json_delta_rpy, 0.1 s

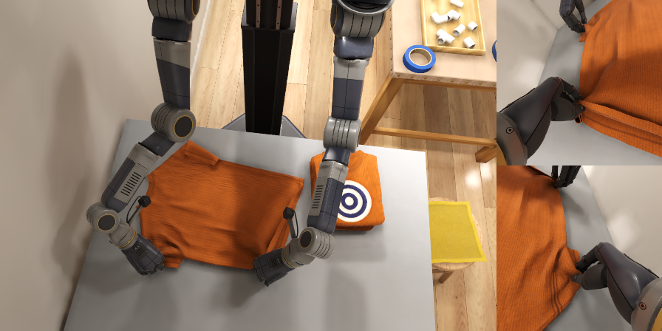R 611 -242 797, 1 1 -100, 58 82 1, 1, tips 15 37 125, 21 53 126, 7 53 126, -13 47 122, -28 49 110. L 592 77 796, 1 -1 -100, -46 89 -1, 0, tips 17 -47 124, 20 -61 125, 2 -48 124, -12 -51 122, -28 -53 109. Base. Camera 739 56 1890, -38 -6 -92, -13 99 -1

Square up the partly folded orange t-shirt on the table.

{"right": {"position": {"x": 1.2, "y": -0.8, "z": 1.9}, "rotation": {"roll": 0.0, "pitch": 0.2, "yaw": -0.6}, "grip": 0.00}, "left": {"position": {"x": 1.1, "y": 0.1, "z": 0.9}, "rotation": {"roll": -0.3, "pitch": -0.1, "yaw": 0.4}}}
